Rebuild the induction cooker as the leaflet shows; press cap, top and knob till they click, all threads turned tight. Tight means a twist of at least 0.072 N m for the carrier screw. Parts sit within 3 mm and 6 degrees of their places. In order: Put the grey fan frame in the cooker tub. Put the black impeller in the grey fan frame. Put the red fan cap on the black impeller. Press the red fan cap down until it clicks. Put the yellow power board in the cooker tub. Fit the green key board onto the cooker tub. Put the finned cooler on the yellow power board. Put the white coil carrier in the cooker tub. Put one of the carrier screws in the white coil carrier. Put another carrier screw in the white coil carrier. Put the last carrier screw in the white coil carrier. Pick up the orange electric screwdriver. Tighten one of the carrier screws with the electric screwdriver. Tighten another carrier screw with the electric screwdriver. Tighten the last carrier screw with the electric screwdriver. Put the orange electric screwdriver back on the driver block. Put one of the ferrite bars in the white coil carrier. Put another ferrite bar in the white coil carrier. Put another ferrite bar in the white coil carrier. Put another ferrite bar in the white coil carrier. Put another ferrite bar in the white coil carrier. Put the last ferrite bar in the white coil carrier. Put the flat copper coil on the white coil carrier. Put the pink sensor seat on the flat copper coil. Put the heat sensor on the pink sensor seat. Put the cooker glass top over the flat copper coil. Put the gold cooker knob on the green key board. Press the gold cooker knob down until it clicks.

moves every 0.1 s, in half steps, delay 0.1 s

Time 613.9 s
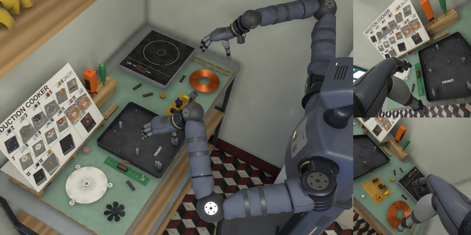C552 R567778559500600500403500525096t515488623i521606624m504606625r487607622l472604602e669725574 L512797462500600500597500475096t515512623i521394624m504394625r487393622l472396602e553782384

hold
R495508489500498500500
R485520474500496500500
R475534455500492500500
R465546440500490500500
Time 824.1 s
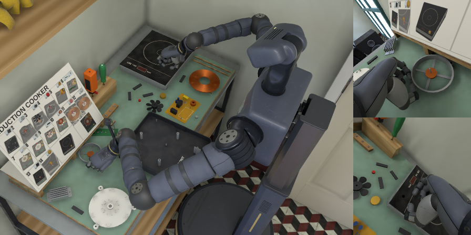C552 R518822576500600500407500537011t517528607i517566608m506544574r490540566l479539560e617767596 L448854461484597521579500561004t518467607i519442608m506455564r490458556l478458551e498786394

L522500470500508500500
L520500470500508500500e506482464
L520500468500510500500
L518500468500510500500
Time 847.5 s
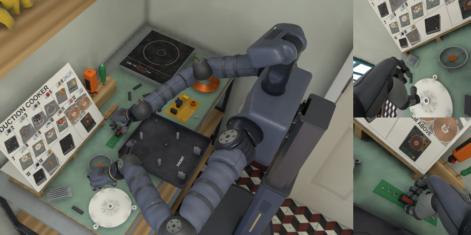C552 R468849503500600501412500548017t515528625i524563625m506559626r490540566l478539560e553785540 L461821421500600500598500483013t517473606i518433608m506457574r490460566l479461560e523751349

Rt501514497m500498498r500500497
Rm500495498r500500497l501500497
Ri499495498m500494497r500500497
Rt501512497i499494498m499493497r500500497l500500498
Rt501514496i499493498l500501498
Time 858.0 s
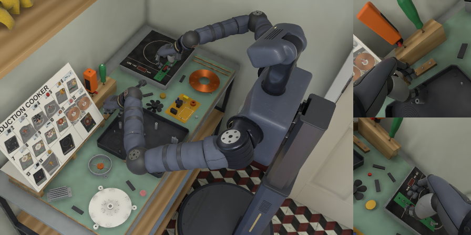C552 R515821578500600500407500537024t515527625i523567625m507567626r490540566l478539559e613764597 L462837517500600499587500451024t515472624i523434626m506434625r490460566l478461559e494784424

L510482467500488500500t500512500i500488500m500488500e493490473
L514492453500484500500t500520500i500481500m500481500
L514498449500482500500t500524500i500476500m500476500
L514500449500482500500t500525499i500475499m500475499
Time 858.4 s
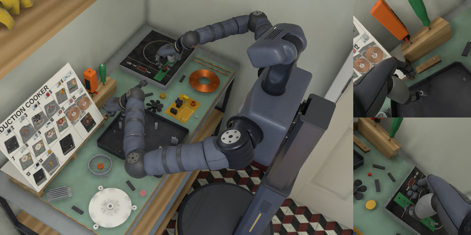C552 R515822578500600500407500537024t515527625i523567625m507567626r490540566l478539559e613764597 L464834512500600500590500457039t515480625i523426626m506426626r490460566l478461559e493782419

L514502449500482500500t500520498m500480499
L514500449500482500500
L512500447498482500500i500495499m500495500
L506500446498482500500
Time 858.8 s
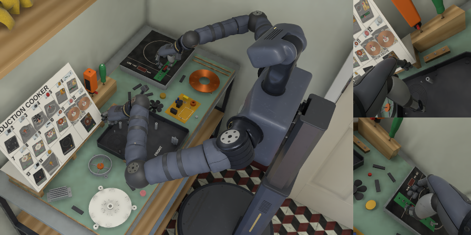C552 R515821578500600500407500537024t515527625i523567625m507567626r490540566l478539559e613764597 L467834500500600500596500471096t515511623i523397625m506395625r490460566l478461559e494784411

L502502448500482500500
L500502448500480498500
L494500447500480498500e504492466
L490500448500480500500e502488468
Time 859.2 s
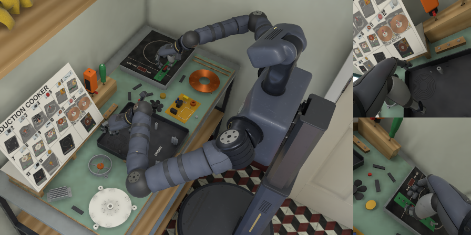C552 R515821578500600500407500537024t515527625i523567625m507567626r490540566l478539559e613764597 L468834488500600500599500485096t515512623i524394624m506393625r490460566l478461559e495784403

L486500450500480500500
L481500452498480500500
L475500453498480500500
L473500455500482500500
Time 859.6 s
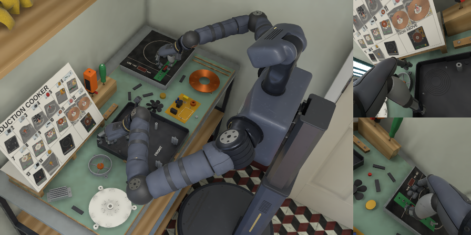C552 R515821578500600500407500537024t515527625i523567625m507567626r490540566l478539559e613764597 L465834477500600500600500500096t515512623i524394624m506393625r490460566l478461559e496783396

L471498456500482500500
L469500458500482500500
L467500458500482500500
L469500458500482500500
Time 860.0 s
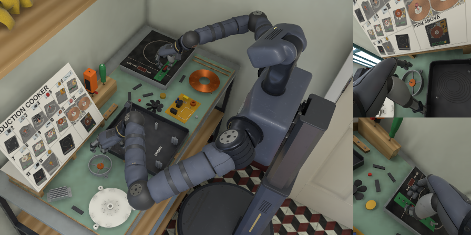C552 R515821578500600500407500537024t515527625i523567625m507567626r490540566l478539559e613764597 L459834468500600500599500513096t515512623i524394624m506393625r490460566l478461559e497781391

L472506461500484500500
L476512465500486500500
L483518476500490500500e501496494
L489522487500494500500
